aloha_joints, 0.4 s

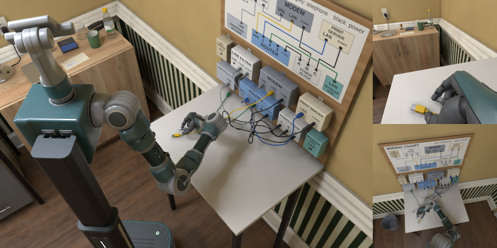R joints -15 22 31 96 78 -82 -27, 352 -299 43, -13 63 -77, 98 21 1, 12, tips 15 27 124, 15 66 126, 7 43 74, -10 40 66, -22 39 60. Torso joints 866. Base. Camera -626 -485 1248, 64 11 -76, 8 -99 -8
[-0.270, 0.385, 0.543, 1.670, 1.363, -1.439, -0.473, 0.13, 0.015, 0.027, 0.124, 0.015, 0.066, 0.126, 0.007, 0.043, 0.074, -0.010, 0.040, 0.066, -0.022, 0.039, 0.060, 0.866, 0.000, 0.000, 0.000]

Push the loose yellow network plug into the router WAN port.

[-0.287, 0.364, 0.534, 1.705, 1.347, -1.428, -0.459, 0.12, 0.015, 0.027, 0.124, 0.015, 0.065, 0.126, 0.006, 0.044, 0.074, -0.010, 0.040, 0.065, -0.021, 0.039, 0.059, 0.866, 0.000, 0.000, 0.000]
